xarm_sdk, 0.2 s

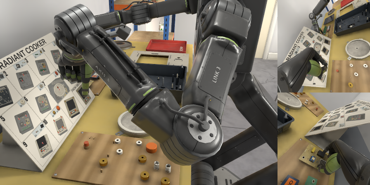R 591 -53 43, 1 0 -100, 0 100 0, 30, tips 15 14 124, 15 73 125, 6 44 70, -10 40 63, -21 39 56. L 382 316 197, 0 -1 -100, -53 85 -1, 0, tips 14 -39 123, 19 -49 125, 6 -44 68, -10 -41 61, -21 -40 55. Base. Camera 130 866 506, 17 -86 -47, -98 -19 0
right.set_servo_cartesian([590.9, -53.0, 42.7, 180.0, 0.4, 179.8])
right.set_gripper_position(263)
right.move_thumb(14.7, 13.6, 124.1)
right.move_index(15.0, 73.2, 125.2)
right.move_middle(6.3, 43.6, 70.2)
right.move_ring(-9.7, 40.0, 62.6)
right.move_little(-20.8, 39.0, 56.5)
left.set_servo_cartesian([381.9, 316.2, 196.9, -179.5, -0.3, -147.8])
left.set_gripper_position(0)
left.move_thumb(13.6, -39.0, 122.6)
left.move_index(19.0, -49.4, 125.1)
left.move_middle(6.4, -43.8, 68.4)
left.move_ring(-9.7, -40.9, 60.8)
left.move_little(-21.1, -40.5, 54.9)
base.move(0.0, 0.0, 0.0)

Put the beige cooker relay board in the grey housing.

right.set_servo_cartesian([582.0, -56.7, 79.7, 180.0, 0.3, 180.2])
right.set_gripper_position(131)
right.move_thumb(15.0, 24.7, 122.9)
right.move_index(16.2, 61.1, 123.1)
right.move_middle(6.3, 43.5, 67.8)
right.move_ring(-9.7, 39.9, 60.1)
right.move_little(-19.9, 39.0, 54.5)
left.set_servo_cartesian([381.5, 316.0, 197.1, -179.5, -0.3, -147.8])
left.move_thumb(14.5, -42.3, 121.9)
left.move_index(18.4, -51.2, 125.1)
left.move_middle(6.4, -43.9, 68.5)
left.move_ring(-9.8, -40.9, 61.4)
left.move_little(-20.7, -40.6, 54.7)
